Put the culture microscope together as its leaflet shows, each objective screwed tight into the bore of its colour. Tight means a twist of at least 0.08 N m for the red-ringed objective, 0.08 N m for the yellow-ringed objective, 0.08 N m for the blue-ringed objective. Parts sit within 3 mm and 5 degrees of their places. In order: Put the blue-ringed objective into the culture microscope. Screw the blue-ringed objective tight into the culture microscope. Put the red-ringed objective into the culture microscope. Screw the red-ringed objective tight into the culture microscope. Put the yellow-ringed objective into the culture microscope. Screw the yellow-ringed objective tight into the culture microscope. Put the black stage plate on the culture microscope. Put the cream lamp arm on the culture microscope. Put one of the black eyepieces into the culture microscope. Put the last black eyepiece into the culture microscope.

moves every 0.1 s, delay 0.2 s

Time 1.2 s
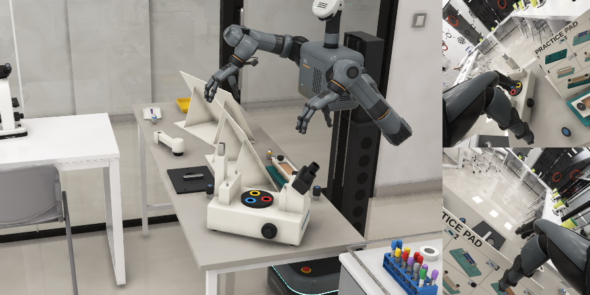C523 R500684819500600501406500467096t517487622i529606624m506607625r482607621e517643917 L580681738500600499594500535096t517513622i529394623m506393625r482393621e662697768

hold
R500498500 L500498500
R500494500e500494500 L500494500e500494500
R500488500e500487500 L500488500e500488501
R500482500e500482500 L500482500e501482501
R501478501e500479500 L501478501e500479499
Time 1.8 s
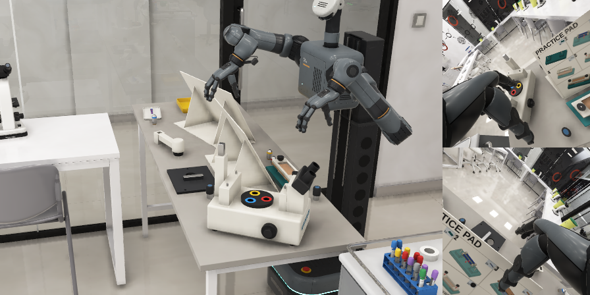C523 R500681819500600501406500467096t517487622i529606624m506607625r482607621e517640917 L580678738500600499594500535096t517513622i529394623m506393625r482393621e662694768

R501473501e501477500 L501473501e498477497
R500475500e500478500 L500475500e498478498
R499477500e500478500 L500477500e500477499
R500481500e500480500 L500481500e501479501
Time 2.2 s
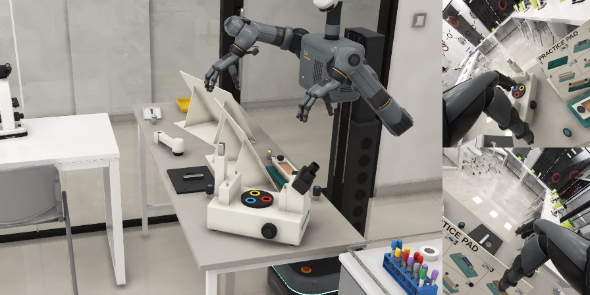C523 R500669819500600501406500467096t517487622i529606624m506607625r482607621e517630917 L580667738500600499594500535096t517513622i529394623m506393625r482393621e661685767

R500480500e500480500 L500480500e500480501
R500479500e500479500 L500479500e500479500
R500479500e500479500 L500479500e500479500
R500479501e500479500 L500479501e500479500
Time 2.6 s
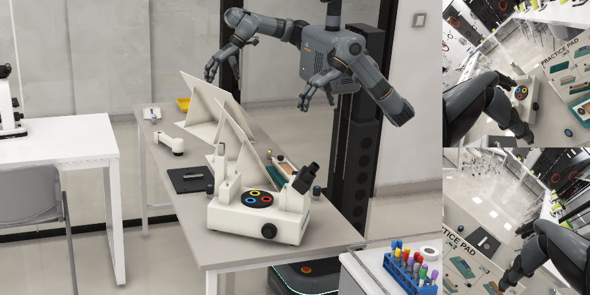C523 R500660819500600501406500467096t517487622i529606624m506607625r482607621e517621917 L580658738500600499594500535096t517513622i529394623m506393625r482393621e661675767

R500479500e500479500 L500479501e500479500
R500480500e500479500 L500479500e500479500
R501479500e500479500 L500479500e500479500
R501479501e500479500 L500479500e500479500
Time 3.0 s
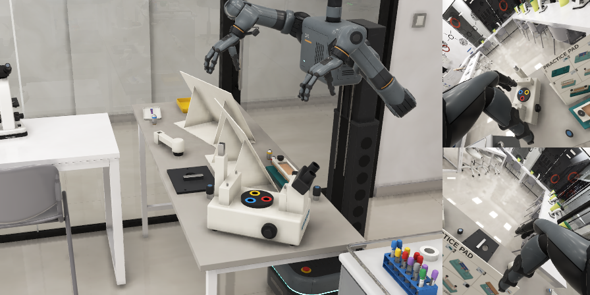C523 R500651819500600501406500467096t517487622i529606624m506607625r482607621e517612917 L580648738500600499594500535096t517513622i529394623m506393625r482393621e661666767

R500480501e500480500 L500480500e500480501
R500479500e500479500 L500479500e500479501
R500480500e500479500 L500480501e501479501
R500484500e500481500 L500484501e502482503
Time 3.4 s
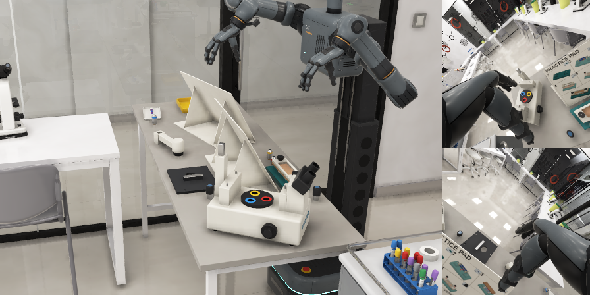C523 R500643819500600501406500467096t517487622i529606624m506607625r482607621e517603917 L580641738500600499594500535096t517513622i529394623m506393625r482393621e661657767

R500491500e499488500 L500491500e502489502
R500496500
L500499500
hold
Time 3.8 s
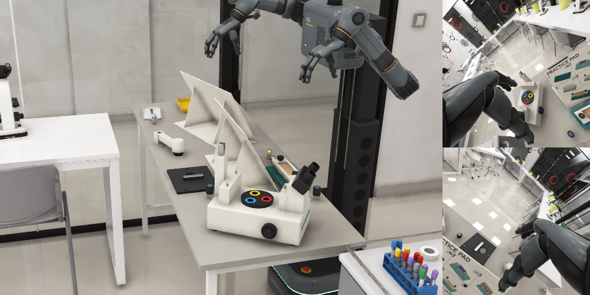C523 R500639819500600501406500467096t517487622i529606624m506607625r482607621e517598917 L580636738500600499594500535096t517513622i529394623m506393625r482393621e662652768

hold
hold
B499500498
B490500487
B477501470
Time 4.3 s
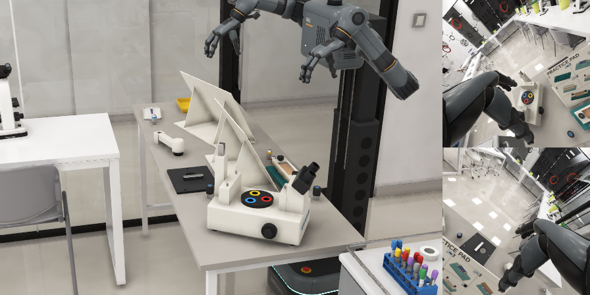C523 R500639819500600501406500467096t517487622i529606623m506607625r482607621e517598917 L580636738500600499594500535096t517513622i529394623m506393625r482393621e662652768

R503498503 B467501457
L505496506 B467501458
B477501471
L500500499 B488500488
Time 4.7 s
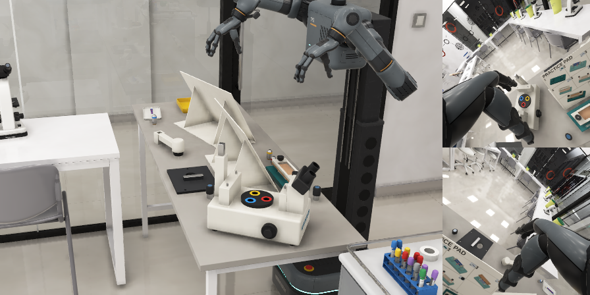C523 R503639834500600501403500475096t517487622i529606623m506607625r482607621e532598932 L576637745500600500597500526096t517513622i529394623m506393625r482393621e661652768

B486500501
L492506492 B473500504
B459500501
B450500500
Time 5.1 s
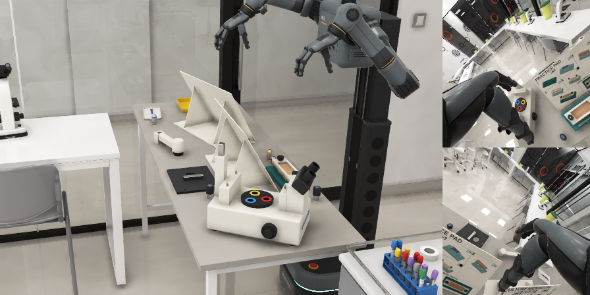C523 R508639841500600501402500479096t517487622i529606623m506607625r482607621e541598936 L577637750501600499597500523096t517513622i529394623m506393625r482393621e666652770

B449500500
B455500500
B467500500
R490505495 B484500500
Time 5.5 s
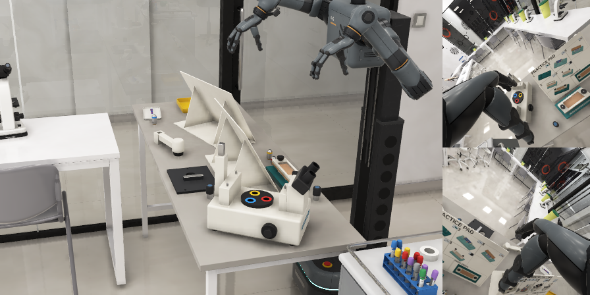C523 R530638846500600501402500479096t517487622i529606623m506607625r482607621e562597941 L600636755500600499597500523096t517513622i529394623m506393625r482393621e687653775

B498500496
L475508494 B506500490
B510500481
B512500473
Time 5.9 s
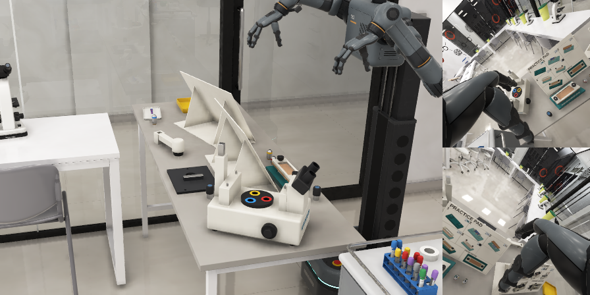C523 R535639847500600501402500480096t517487622i529606623m506607625r482607621e565598942 L603637755500600500598500522096t517513622i529394623m506393625r482393621e689652775

R512493506 L512494506 B513500466
B516499459
B520499452
R491504499 B524499446
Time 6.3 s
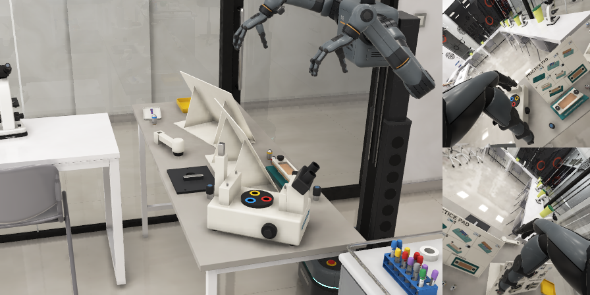C523 R528638860499600501401499489096t517487622i529606623m506607625r482607621e565598951 L587635763499600499599501512096t517513622i529394623m506393625r482393621e671652772

L489504499 B527499441
B529498435
L502498504 B530498430
R506497504 B531498426
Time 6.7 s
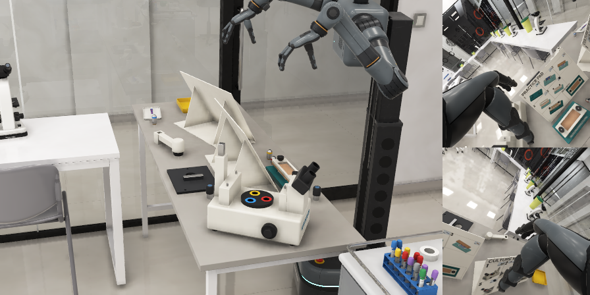C523 R511639880500600501400500504096t517487622i529606623m506607625r482607621e565598967 L555637774500600500600500497096t517513622i529394623m506393625r482393621e639652773

B533497423
L499500500 B535497419
B536497419
B536497419
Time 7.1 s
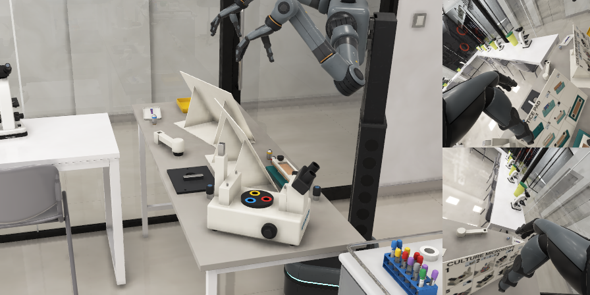C523 R501638915500600501404500527096t517487622i529606623m506607625r482607621e571598988 L519636802499600500597500475096t517513622i529394623m506393625r482393621e597652781

B536497417
B536497416
B536497418
R502499501 B535497420
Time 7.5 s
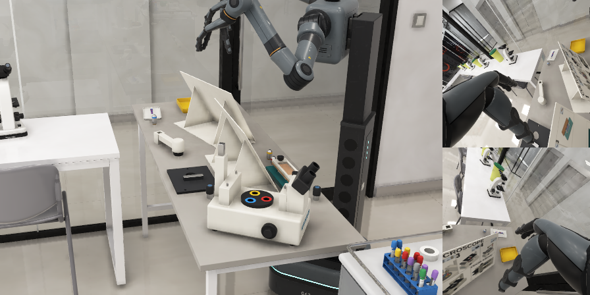C523 R494639955501600501413500550096t517487622i529606623m506607625r482607621e582598999 L484637841500600500587500451096t517513622i529394623m506393625r482393621e556652801

B534497424
B533497426
B531497431
B529498435
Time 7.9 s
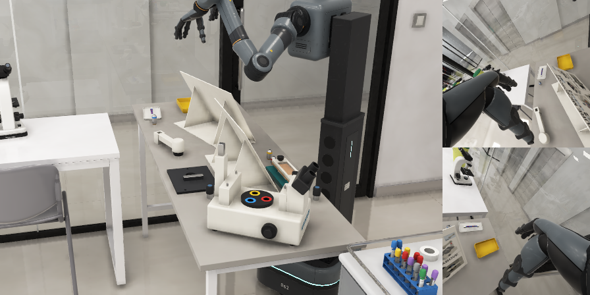C523 R500639994501600500428500569096t517487622i529606623m506607625r482607621e597598999 L462636886500600500573500432096t517513622i529394623m506393625r482393621e523652830

B526498441
B523498447
B521498451
R500499498 B519498459
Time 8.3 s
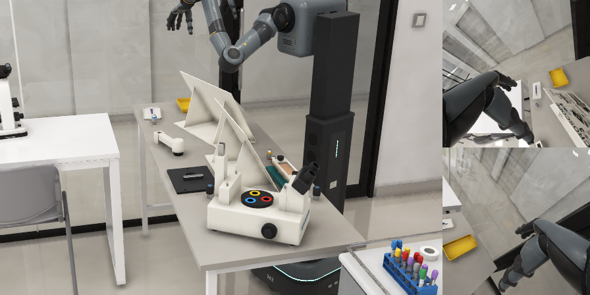C523 R511639999501600500443500582096t517487622i529606623m506607625r482607621e611598999 L453636925500600499559500419096t517513622i529394623m506393625r482393621e502652856

L500500498 B515499466
B512499474
R500499497 L501499497 B508499480
B505499486
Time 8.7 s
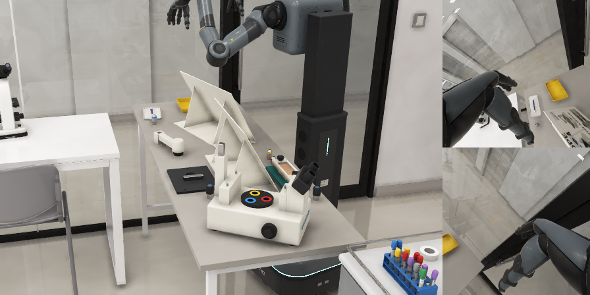C523 R520639999501600500453500588096t517487622i529606623m506607625r482607621e619598999 L451636951499600499548500412096t517513622i529394623m506393625r482393621e492652874

R500499497 L501499497
hold
L500500498
hold
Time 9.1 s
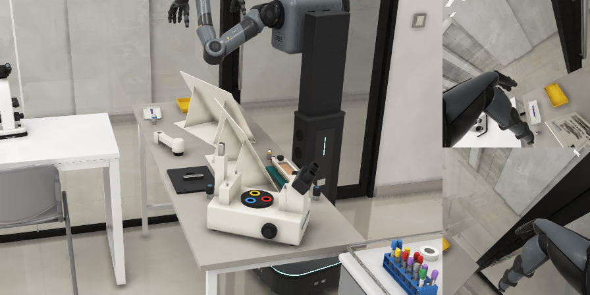C523 R522639999501600500455500589096t517487622i529606623m506607625r482607621e621598999 L451636955499600500546500411096t517513622i529394623m506393625r482393621e491652877

hold
B500500500
hold
Lr501511501
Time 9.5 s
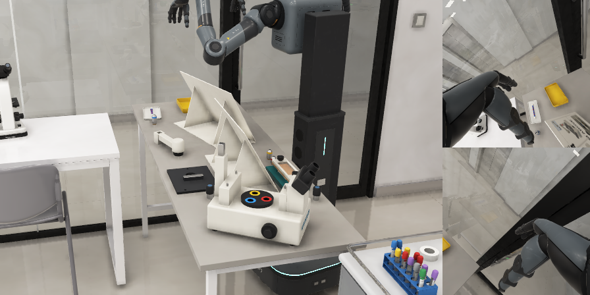C523 R522639999501600500455500589096t517487622i529606623m506607625r482607621e621598999 L451636955499600500546500411096t517513622i529394623m506393625r482393621e491652877

Lr504542495
Lr505563468
Lr504553450
Lr501526455
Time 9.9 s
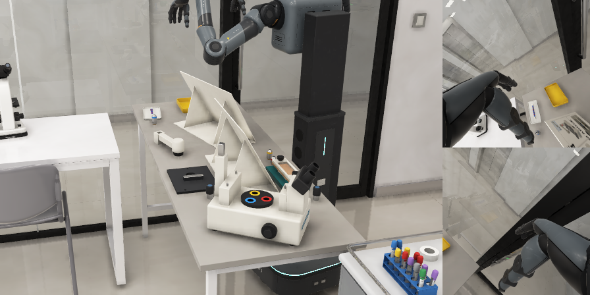C523 R522639999501600500455500589096t517487622i529606623m506607625r482607621e621598999 L451636955499600500546500411096t517513622i529394623m506393625r484420621e491652877

hold
Lr500501493
Lr500500495
Le501494494
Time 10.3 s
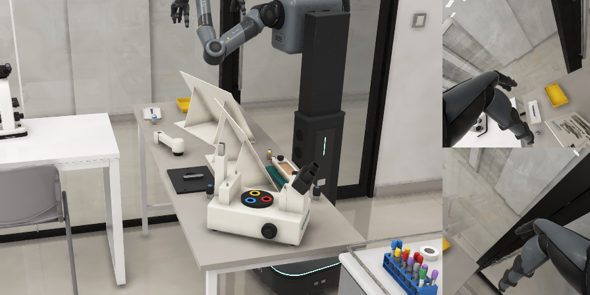C523 R522639999501600500455500589096t517487622i529606623m506607625r482607621e621598999 L451636955499600500546500411096t517513622i529394623m506393625r487460570e491652877

Le503485484
L500500499e505479479
Le506477479
Le507477480
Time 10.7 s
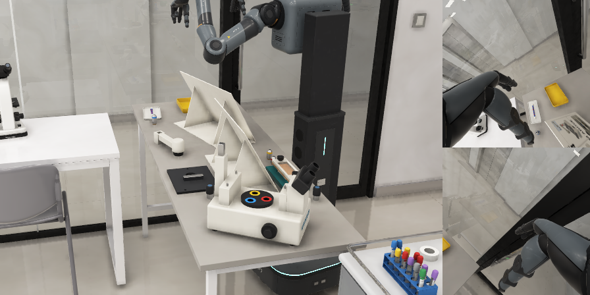C523 R522639999501600500455500589096t517487622i529606623m506607625r482607621e621598999 L451636955499600500546500411096t517513622i529394623m506393625r487460567e492646872

Le506478484
hold
hold
hold
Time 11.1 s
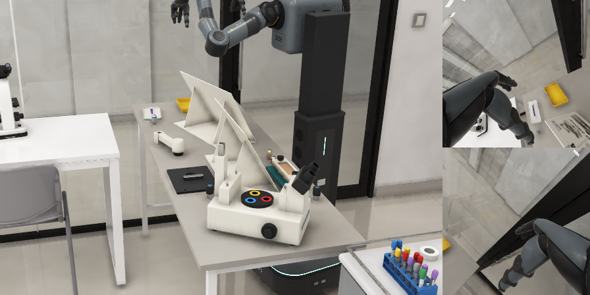C523 R522639999501600500455500589096t517487622i529606623m506607625r482607621e621598999 L451636955499600500546500411096t517513622i529394623m506393625r487460567e494638865

L496511498t500495501i500504501m500505500
L491523497500499500500t500490502i499510501m500511500e508505494
L486535495t500487502i499511501m500512500e511507493
L482543494500499500500t500488501i499512500m500512500e513509492
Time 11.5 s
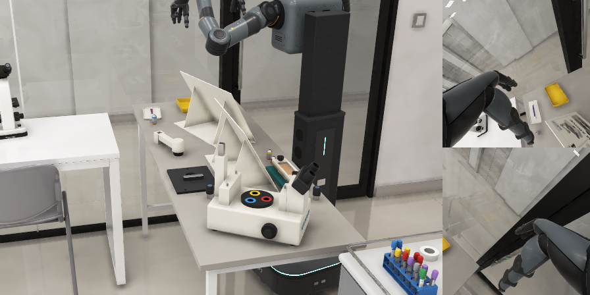C523 R522639999501600500455500589096t517487622i529606623m506607625r482607621e621598999 L449641954500600500546500411095t517510623i529399625m506398625r487460567e496639864

L481547495i499511500m500512500e512512495
L481547495500499500500i499512500m500512500e511512496
L482547495501498500500i499512500m500512500e509511498
L482548495t500498498i499512500m500512500e507510499
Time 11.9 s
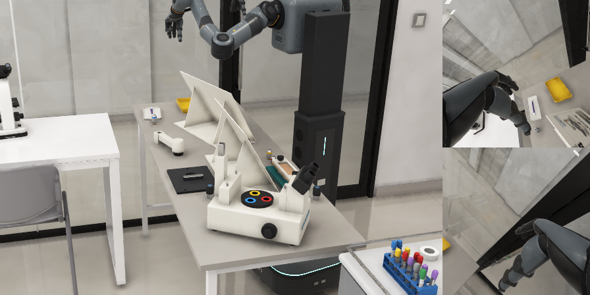C523 R522639999501600500455500589096t517487622i529606623m506607625r482607621e621597999 L441660952500600499547499412066t517496626i527414625m506413625r487460567e500644862

L482548495500499501500t500492499i500505500m500505500
L482548495500499501500t500490500i500505500m500505500
L482548495t500489500m500503500
L483548496500499500500t500498500m500502500
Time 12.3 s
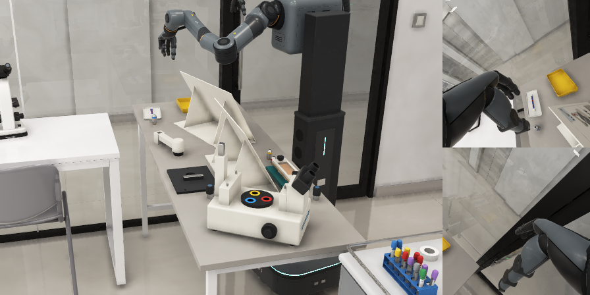C523 R522639999501600500455500589096t517487622i529606623m506607625r482607621e621598999 L434679950500600499549500413052t517492624i526423625m506423625r487460567e502648862

L483548496500498500500t501487498i499508498m500508498r500499498
L483548496t500497500i500501500m500501500r500499500
L484548496501499501500t500496500i500499500
L485548497501499501500r500500501
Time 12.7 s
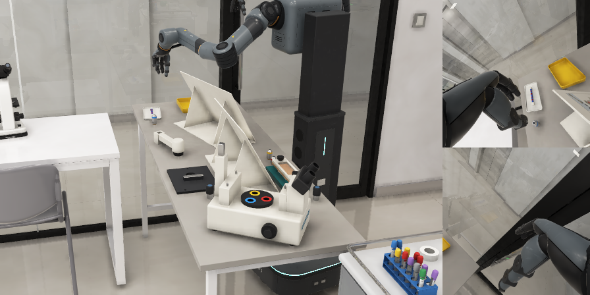C523 R522639999501600500455500589096t517487622i529606623m506607625r482607621e621598999 L426700948501600499550499414036t517482623i526429624m506428624r487460566e502654866

L486549497
L487549498500499500500m500499500
L490547498500498500500
L493543499
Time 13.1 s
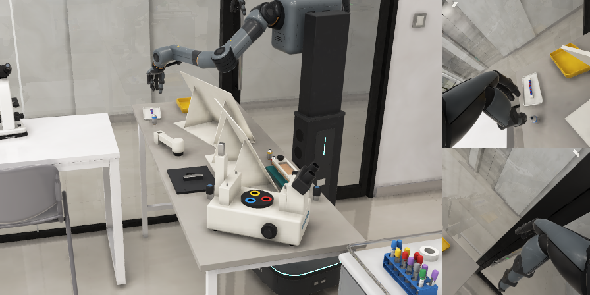C523 R522639999501600500455500589096t517487622i529606623m506607625r482607621e621598999 L419724946501600500551499414038t517481624i526426625m506426625r487459567e501660873

L496531500
L499518501
L500508500
L501504500
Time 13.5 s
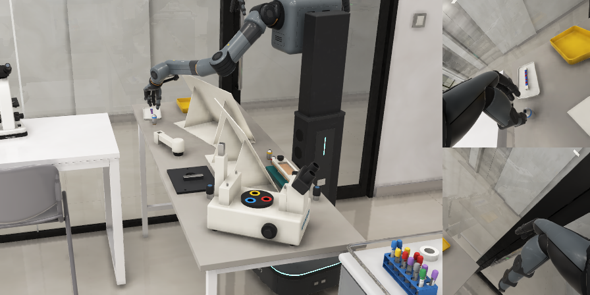C523 R522639999501600500455500589096t517487622i529606623m506607625r482607621e621598999 L416738945501600500553499415038t517481624i526426625m506426625r487459567e500665879

L500501500
hold
hold
hold
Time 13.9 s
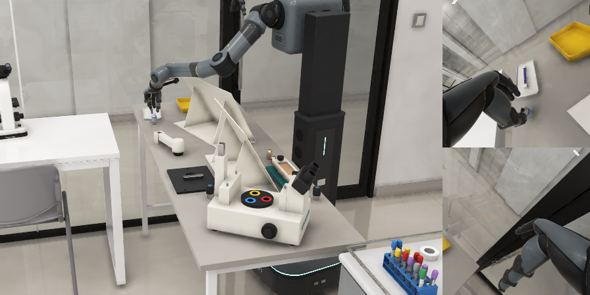C523 R522639999501600500455500589096t517487622i529606623m506607625r482607621e621598999 L416739945500600500553500415038t517481624i526426625m506426625r487459567e500666879

L500504499
L499510497
L499514497
L498515498501500501500t499497500i500502500m500503500
L499517499t500497500i500501500m500501500
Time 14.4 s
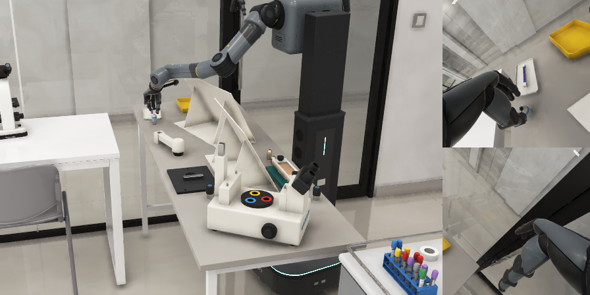C523 R522639999501600500455500589096t517487622i529606623m506607625r482607621e621598999 L416743944500600500553499415038t517481624i526426625m506426625r487459567e500667881

L500517500500500500500t500493499i500503500m500503499r500500498
L501514500t500496500i500504500m500504500r500501500
L500508501t500498500i500501500m500502500
L500504500t500494499i500503499m500504499r500500499
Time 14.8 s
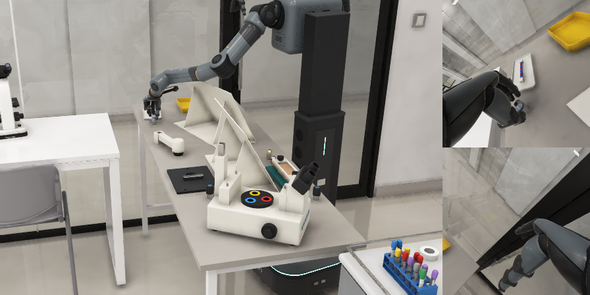C523 R522639999501600500455500589096t517487622i529606623m506607625r482607621e621598999 L416750944500600500553500415029t517475623i526430625m506430624r487460566e500669884

Lt500501500i500501500m500501500r500500501
Lt500496500i500503500m500502500r500500499
Lt500495499i500503500m500502500r500500497
Lt501490498i500506499m500505499r500500497
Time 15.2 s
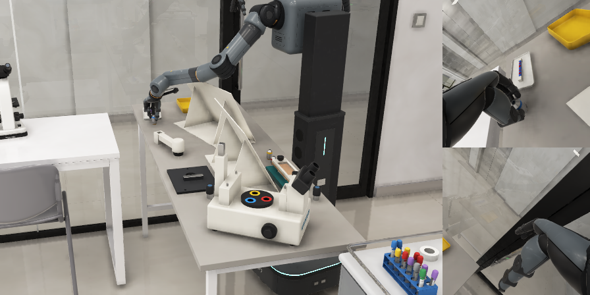C523 R522639999501600500455500589096t517487622i529606623m506607625r482607621e621598999 L416751944500600500553500415025t517473623i525432624m506432624r487460566e500669885

Lt501489498i500506499m500506499r500500497
Lt501492498m500505499r500500497
Lt501492498i500505499m500505499
Lt501491498i500506499r500500497
